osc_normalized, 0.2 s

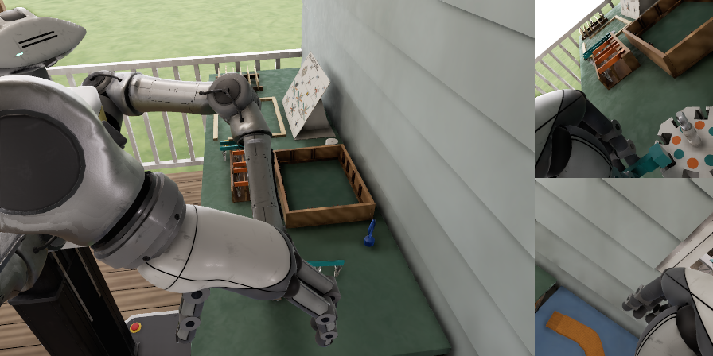R 443 -532 547, 0 0 -100, 100 0 0, 104, tips 9 -10 133, 25 112 135, 7 113 135, -11 113 131. L 428 -93 119, -1 8 -100, 1 -100 -8, 1, tips 17 -41 134, 26 -58 136, 7 -59 135, -11 -46 60. Base. Camera 451 -730 852, 6 80 -59, 99 -10 -4

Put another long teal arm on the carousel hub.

[0.000, 0.000, 0.000, 0.000, 0.000, 0.000, -1.00, 0.000, 0.000, 0.000, 0.000, 0.000, 0.000, 0.000, 0.000, 0.000, 0.000, 0.000, 0.000, 0.010, 0.003, -0.011, 0.006, 0.073, 0.013, 1.00, -0.006, 0.001, 0.001, 0.000, 0.000, 0.000, 0.000, 0.000, 0.000, 0.000, 0.000, 0.000, 0.000, 0.000, 0.000]
